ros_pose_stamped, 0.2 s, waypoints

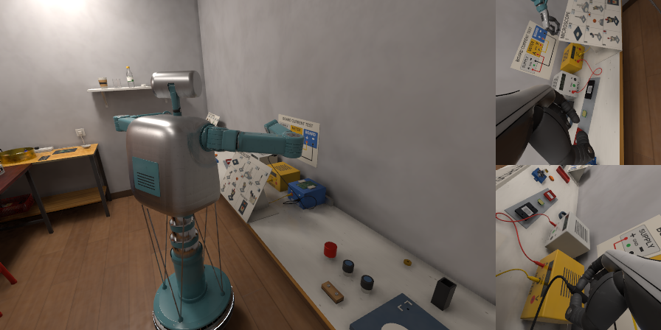R 516 -270 238, 11 -17 -98, 84 54 0, 1, tips 17 35 106, 18 56 108, 6 45 63. L 459 401 253, 32 10 -94, -29 96 0, 9, tips 18 -30 106, 18 -64 108, 6 -44 74. Base. Camera -673 -877 698, 77 52 -36, 55 -84 -4
right_pose: {position: {x: 0.5159, y: -0.2696, z: 0.2378}, orientation: {x: 0.477, y: 0.873, z: -0.049, w: 0.090}}
right_gripper: {position: 0.0009}
right_thumb: {thumb_x: 0.0172, thumb_y: 0.0346, thumb_z: 0.1059}
right_index: {index_x: 0.0185, index_y: 0.0564, index_z: 0.1079}
right_middle: {middle_x: 0.0065, middle_y: 0.0446, middle_z: 0.0631}
left_pose: {position: {x: 0.4587, y: 0.4011, z: 0.2535}, orientation: {x: -0.147, y: 0.974, z: 0.025, w: 0.170}}
left_gripper: {position: 0.0087}
left_thumb: {thumb_x: 0.0178, thumb_y: -0.0299, thumb_z: 0.1060}
left_index: {index_x: 0.0178, index_y: -0.0636, index_z: 0.1082}
left_middle: {middle_x: 0.0062, middle_y: -0.0436, middle_z: 0.0739}
base: {forward: 0.0000, left: 0.0000, turn_left: 0.000}

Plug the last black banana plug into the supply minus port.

right_pose: {position: {x: 0.5154, y: -0.2699, z: 0.2380}, orientation: {x: 0.477, y: 0.873, z: -0.048, w: 0.090}}
right_gripper: {position: 0.0000}
right_thumb: {thumb_x: 0.0181, thumb_y: 0.0385, thumb_z: 0.1044}
right_index: {index_x: 0.0198, index_y: 0.0524, index_z: 0.1055}
right_middle: {middle_x: 0.0065, middle_y: 0.0441, middle_z: 0.0633}
left_pose: {position: {x: 0.4586, y: 0.4010, z: 0.2535}, orientation: {x: -0.147, y: 0.974, z: 0.024, w: 0.170}}
left_gripper: {position: 0.0088}
left_thumb: {thumb_x: 0.0179, thumb_y: -0.0297, thumb_z: 0.1060}
left_index: {index_x: 0.0177, index_y: -0.0635, index_z: 0.1082}
left_middle: {middle_x: 0.0067, middle_y: -0.0440, middle_z: 0.0737}
base: {forward: 0.0046, left: 0.0070, turn_left: 0.119}
